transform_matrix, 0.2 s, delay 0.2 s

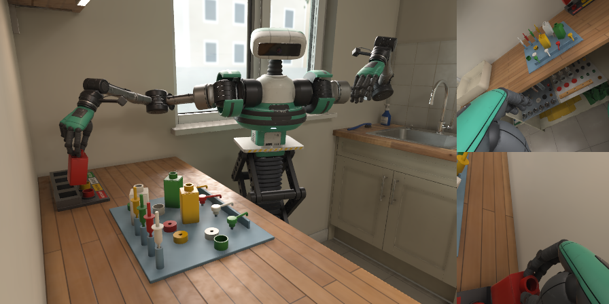R 269 -748 188, -10 -18 -98, 94 -34 -3, 18, tips 15 30 124, 24 62 125, 7 63 125, -10 42 56, -22 42 51. L 298 236 338, 0 0 -100, -46 89 0, 96, tips 15 12 123, 21 -106 124, 4 -106 125, -13 -107 122, -28 -104 102. Base. Camera 1295 -510 438, -94 23 -26, 24 97 0
right matrix: 0.330 0.939 -0.096 0.269 0.921 -0.343 -0.184 -0.748 -0.205 -0.028 -0.978 0.188; gripper: 0.018; thumb: 0.015 0.030 0.124; index: 0.024 0.062 0.125; middle: 0.007 0.063 0.125; ring: -0.010 0.042 0.056; little: -0.022 0.042 0.051
left matrix: -0.887 -0.463 -0.001 0.298 -0.463 0.886 -0.003 0.236 0.002 -0.002 -1.000 0.338; gripper: 0.096; thumb: 0.015 0.012 0.123; index: 0.021 -0.106 0.124; middle: 0.004 -0.106 0.125; ring: -0.013 -0.107 0.122; little: -0.028 -0.104 0.102
base: 0.000 0.000 0.000

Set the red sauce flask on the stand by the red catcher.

right matrix: 0.343 0.934 -0.101 0.254 0.913 -0.357 -0.197 -0.786 -0.220 -0.024 -0.975 0.164; gripper: 0.003; thumb: 0.018 0.057 0.114; index: 0.021 0.048 0.120; middle: 0.006 0.050 0.119; ring: -0.011 0.042 0.056; little: -0.021 0.041 0.052
left matrix: -0.887 -0.463 -0.002 0.298 -0.463 0.887 -0.002 0.236 0.003 -0.001 -1.000 0.337
